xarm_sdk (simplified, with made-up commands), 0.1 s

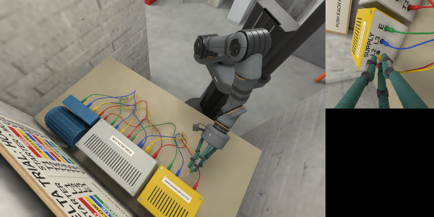R 430 504 157, 64 53 -55, 35 -84 -40, 16. Base. Camera 586 518 831, -13 -43 -90, -97 25 3
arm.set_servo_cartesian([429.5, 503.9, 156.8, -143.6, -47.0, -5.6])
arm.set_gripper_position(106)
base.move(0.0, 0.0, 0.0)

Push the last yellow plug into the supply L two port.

arm.set_servo_cartesian([433.3, 513.5, 136.2, -144.4, -45.5, -2.5])
arm.set_gripper_position(0)
